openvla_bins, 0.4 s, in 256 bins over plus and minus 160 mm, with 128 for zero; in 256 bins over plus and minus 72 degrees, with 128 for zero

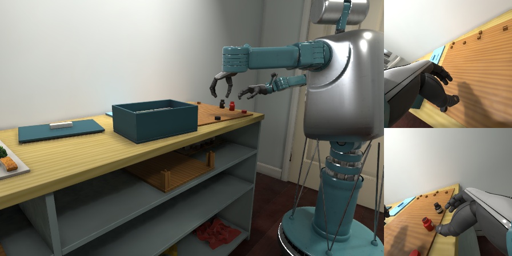R 295 -175 1375, -72 55 -42, -61 -22 76, 48, tips 15 15 124, 21 78 126, 4 78 125. L 143 -161 1191, -4 96 27, 100 5 -5, 40, tips 15 -19 124, 24 -74 125, 7 -74 125. Base. Camera 1068, 2 -96 -27

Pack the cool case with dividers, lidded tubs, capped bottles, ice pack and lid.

128 128 128 128 128 128 128 128 128 128 128 128 128 128 128 128 192 133 162 128 127 127 107 128 128 128 128 128 128 128 128 128 128 128 128
